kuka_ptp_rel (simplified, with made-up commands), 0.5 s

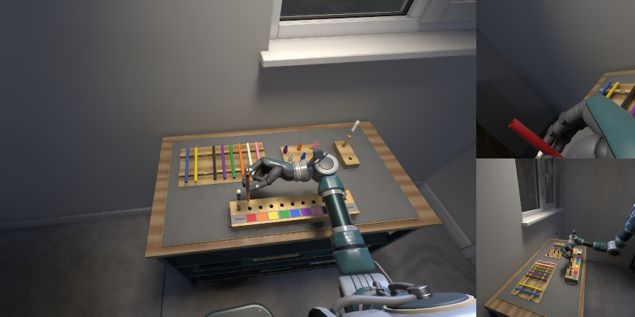R joints 6 20 5 89 100 -88 -2, 433 -103 185, -47 86 -22, 87 49 5, 6, tips 15 36 125, 24 58 126, 7 58 126, -10 42 56, -22 41 51. Torso joints 822. Base. Head -10 52. Camera 127 -17 716, 60 -11 -79, -17 -98 0

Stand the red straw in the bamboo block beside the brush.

PTP_REL {A1 -3.27, A2 -0.56, A3 1.94, A4 -0.12, A5 1.93, A6 0.58, A7 1.62}
GRIP(0.0)
